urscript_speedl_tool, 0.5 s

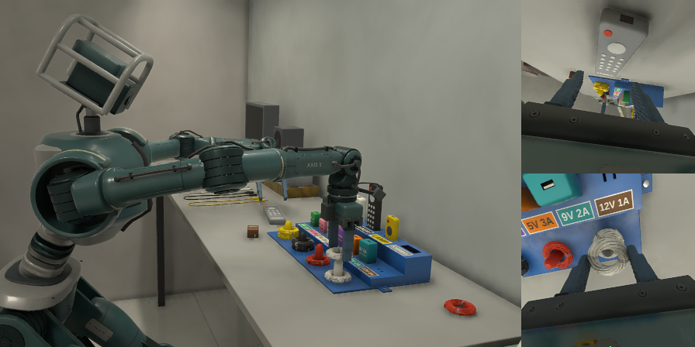R 189 395 1117, 1 100 0, 32 0 -95, 57. L 50 402 1660, 10 68 -72, 99 0 14, 72. Base. Camera 463, 0 19 98, 100 -2 0

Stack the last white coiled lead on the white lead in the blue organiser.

speedl(in_tool([-0.002, 0.001, 0.038, 0.00, 0.00, 0.00]), a=5) # right
rq_move(130) # right
speedl(in_tool([0.000, 0.000, 0.000, 0.00, 0.00, 0.00]), a=5) # left
rq_move(88) # left
set_base([0.000, 0.000, 0.000])
